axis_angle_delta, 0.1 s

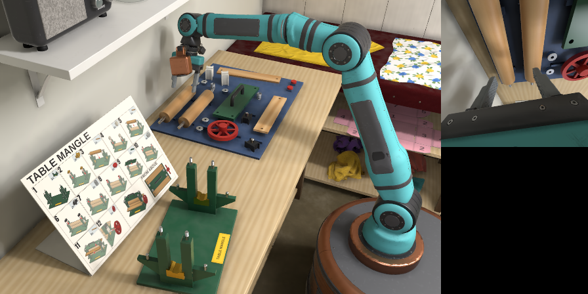R 884 -95 120, 5 32 -95, -100 0 -6, 69. Base. Camera 299 1205 934, 25 -75 -61, -94 -33 1

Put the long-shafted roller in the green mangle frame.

position: 2.8 -2.1 -1.7; rotation: 0.17 0.57 -0.80 5.2
base: 0.0 0.0 0.0
